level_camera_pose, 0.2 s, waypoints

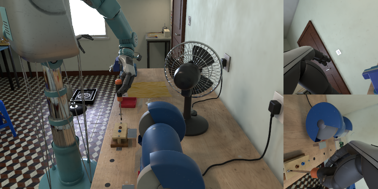R -95 367 884, -44 88 -19, 39 0 -92, 22, tips 16 28 124, 21 64 125, 4 66 125. L -408 353 1714, 70 67 25, -50 71 -49, 96, tips 15 12 123, 21 -106 124, 4 -106 125. Base. Camera 577, -1 41 91, 100 2 0
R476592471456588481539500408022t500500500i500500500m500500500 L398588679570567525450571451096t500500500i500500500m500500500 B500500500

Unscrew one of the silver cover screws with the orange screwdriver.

R476592471456588481539500408007t501519494i499486496m501495498
